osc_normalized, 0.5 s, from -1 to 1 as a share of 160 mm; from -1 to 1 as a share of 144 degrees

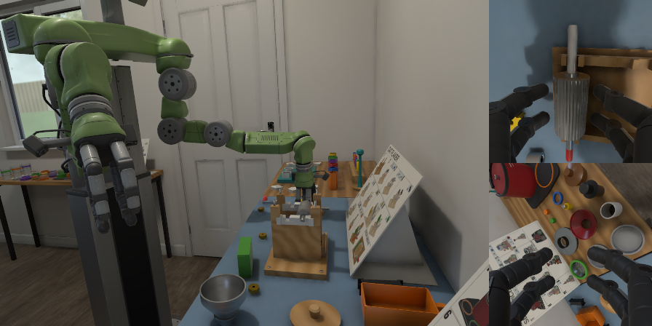R 509 -430 325, 52 -27 -81, -71 39 -59, 38, tips 18 -27 147, 18 27 146, -18 27 146, -18 -27 146. L 482 401 37, -2 16 -99, 12 -98 -16, 49, tips 19 33 146, 18 -33 147, -18 -33 146, -18 33 147. Base. Camera 862 -672 466, -50 84 -21, 86 50 -8

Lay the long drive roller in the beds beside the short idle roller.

[0.000, 0.000, 0.000, 0.000, 0.000, 0.000, 0.39, 0.000, 0.000, 0.000, 0.000, 0.000, 0.000, 0.000, 0.000, 0.000, 0.000, 0.000, 0.000, -0.002, 0.005, -0.025, 0.000, 0.000, 0.000, 0.54, 0.000, -0.067, -0.014, 0.000, 0.083, -0.021, 0.000, 0.081, -0.020, 0.000, -0.078, -0.021, 0.000, 0.000, 0.000]
